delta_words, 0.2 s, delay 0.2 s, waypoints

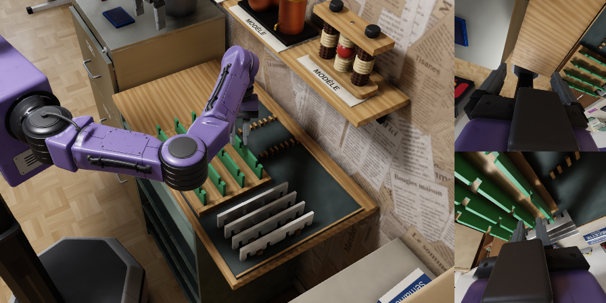R 33 886 855, 0 96 -29, 100 0 1, 24. L -227 735 1206, 0 100 0, 69 0 -72, 94. Base. Camera 1019, 0 74 67, 100 0 0

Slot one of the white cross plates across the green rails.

R right 12 down 1 near 47 tipaway 5 cw 20 tipright 1 L right 0 B500500500
